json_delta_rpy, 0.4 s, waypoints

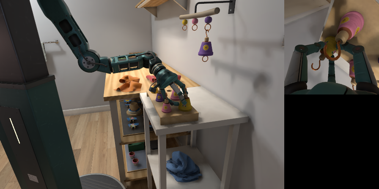R 211 -500 75, -1 -58 -82, 86 41 -30, 38, tips 0 -30 152, 19 11 150, -25 15 152. Base. Camera -491 -588 386, 87 33 -36, 34 -94 -6

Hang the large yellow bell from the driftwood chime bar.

{"arm": {"position": {"x": 0.0, "y": -0.2, "z": 7.1}, "grip": 0.15, "thumb": {"thumb_x": 0.0, "thumb_y": 6.2, "thumb_z": -1.7}, "index": {"index_x": -2.2, "index_y": -1.1, "index_z": -0.6}, "middle": {"middle_x": 8.7, "middle_y": -4.9, "middle_z": -3.8}}}
